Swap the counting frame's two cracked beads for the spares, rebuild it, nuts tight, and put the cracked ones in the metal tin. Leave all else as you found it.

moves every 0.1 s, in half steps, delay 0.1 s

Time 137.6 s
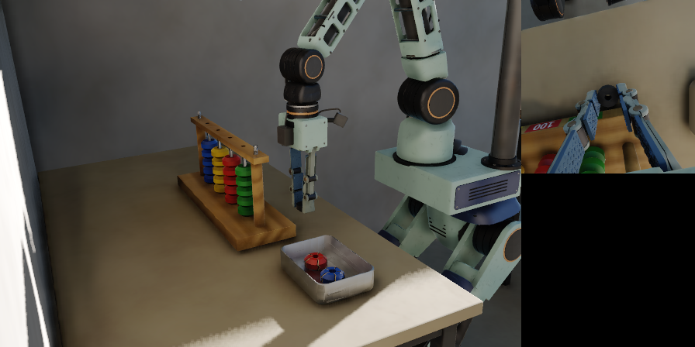C520 R514601500499600499560500420028e570478541

R491416495502398500500
R489418493502396500500
R483420490500396500500
R478422486500396500500
R476424485502396500500
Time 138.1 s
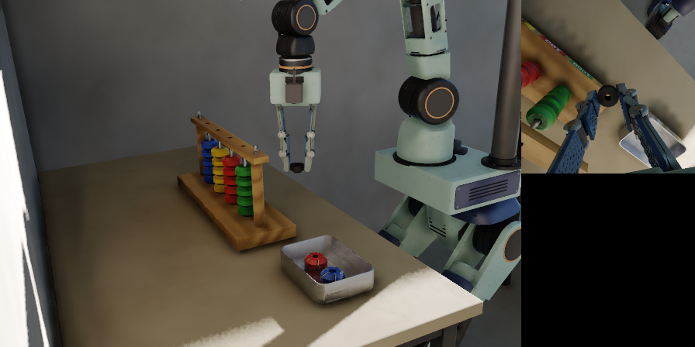C520 R510579497500600499600500504028e577477544

R472428483502396500500
R465434480500396500500
R459436475500394500500
R454440471500396500500
R448446468500402502500
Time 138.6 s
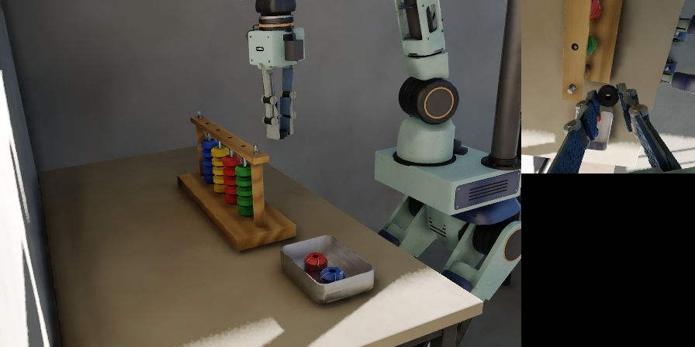C520 R500560491501600500551500586028e570478542

R448454468500410502500
R459468475500428500500
R470480481500452500500e460516499
R485490490500476502500
hold
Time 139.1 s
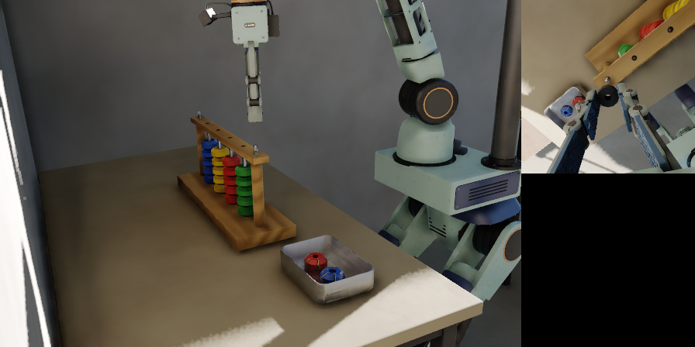C520 R491552485500600500497500600028e558482540

hold
hold
R500518502
R500534502
R500548502
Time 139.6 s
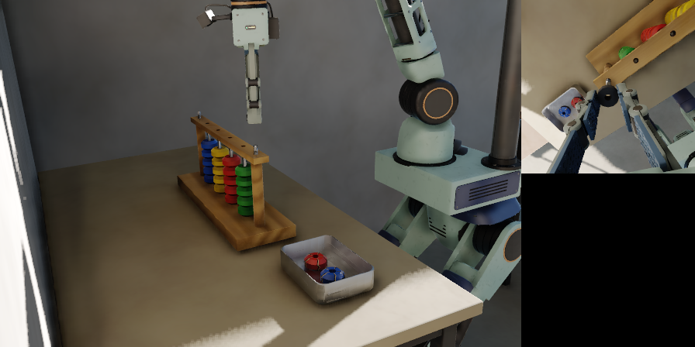C520 R491555485500600500496500600028e558482540

R500550500
R500540500
R500524500
R500516500
R500514500
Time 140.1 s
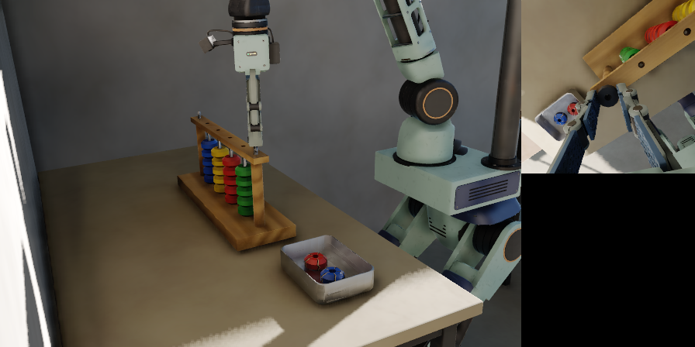C520 R491565485500600500496500600028e557482540

R500516500
R500516500
hold
hold
R500502500500540500500
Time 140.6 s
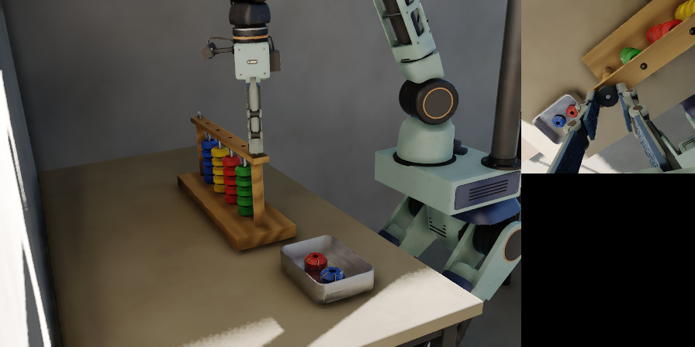C520 R491567485500600500496500600028e557483540

R500504500500580500500
R500504500498600500500
R498504500498610500500
R498504500498612500500
R498502500498612500500
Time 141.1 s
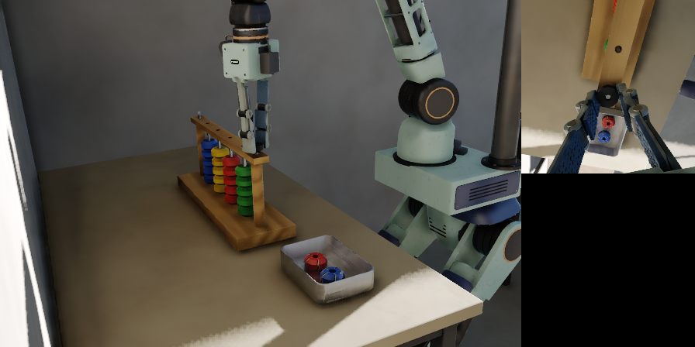C520 R491567485500600500576500565028e559482538

R498502500498612500500
R498502500498610500500
R498502500498612500500
R498502500500612500500
R498502500500612500500
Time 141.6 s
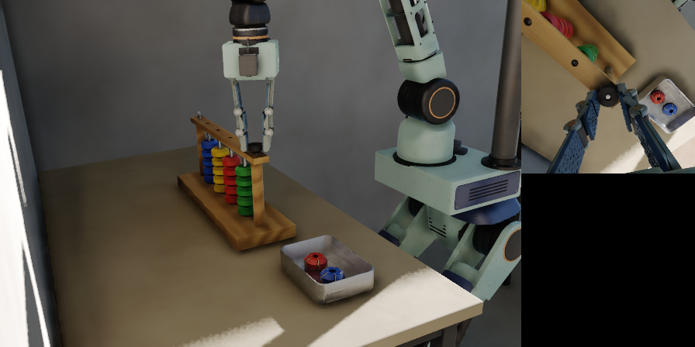C520 R491567485500600500595500467028e560482535

R498502500498612500500
R498502500498612500500
R498502500498612500500
R498502500498612500500
R498502502498610500500
